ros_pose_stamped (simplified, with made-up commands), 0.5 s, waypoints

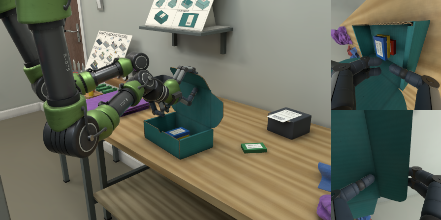R 628 -40 238, 99 -1 17, -17 0 99, 47, tips 0 -31 129, 12 33 131, -12 33 131. L 563 75 89, 15 -71 -69, 16 70 -69, 14, tips 0 15 129, 12 -16 130, -12 -16 130. Base. Camera -139 -955 575, 53 77 -35, 82 -58 -4
right_pose: {position: {x: 0.6282, y: -0.0395, z: 0.2376}, orientation: {x: 0.458, y: 0.454, z: 0.538, w: 0.543}}
right_gripper: {position: 0.0472}
right_thumb: {thumb_x: 0.0000, thumb_y: -0.0310, thumb_z: 0.1288}
right_index: {index_x: 0.0115, index_y: 0.0332, index_z: 0.1312}
right_middle: {middle_x: -0.0115, middle_y: 0.0334, middle_z: 0.1310}
left_pose: {position: {x: 0.5630, y: 0.0750, z: 0.0886}, orientation: {x: 0.045, y: 0.917, z: -0.384, w: 0.099}}
left_gripper: {position: 0.0140}
left_thumb: {thumb_x: 0.0000, thumb_y: 0.0152, thumb_z: 0.1286}
left_index: {index_x: 0.0115, index_y: -0.0160, index_z: 0.1303}
left_middle: {middle_x: -0.0115, middle_y: -0.0159, middle_z: 0.1305}
base: {forward: 0.0000, left: 0.0000, turn_left: 0.000}

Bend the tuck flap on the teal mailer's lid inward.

right_pose: {position: {x: 0.6132, y: -0.0390, z: 0.2008}, orientation: {x: 0.387, y: 0.382, z: 0.592, w: 0.594}}
right_gripper: {position: 0.0493}
right_thumb: {thumb_x: 0.0000, thumb_y: -0.0349, thumb_z: 0.1308}
right_index: {index_x: 0.0115, index_y: 0.0309, index_z: 0.1301}
right_middle: {middle_x: -0.0115, middle_y: 0.0307, middle_z: 0.1301}
left_pose: {position: {x: 0.5624, y: 0.0736, z: 0.0836}, orientation: {x: 0.044, y: 0.915, z: -0.389, w: 0.096}}
left_gripper: {position: 0.0232}
left_thumb: {thumb_x: 0.0000, thumb_y: 0.0250, thumb_z: 0.1332}
left_index: {index_x: 0.0115, index_y: -0.0159, index_z: 0.1304}
left_middle: {middle_x: -0.0115, middle_y: -0.0154, middle_z: 0.1301}
base: {forward: 0.0000, left: -0.0001, turn_left: 0.000}
